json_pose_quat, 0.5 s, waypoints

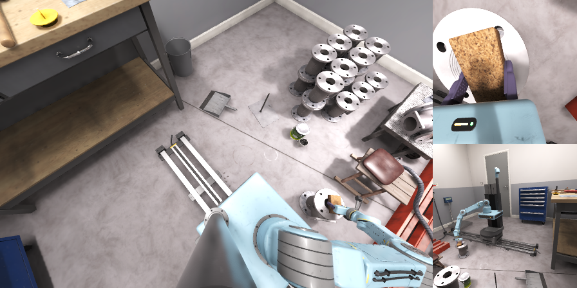R 549 -278 222, 34 28 -90, 63 -78 -1, 61. Base. Camera -24 227 1249, 24 27 -93, 76 -65 0
{"arm": {"position": [0.549, -0.278, 0.222], "rotation": [0.078, -0.919, -0.322, -0.214], "gripper": 0.061}, "base": [0.000, 0.000, 0.000]}

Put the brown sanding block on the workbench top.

{"arm": {"position": [0.553, -0.266, 0.280], "rotation": [0.079, -0.917, -0.326, -0.214], "gripper": 0.051}}
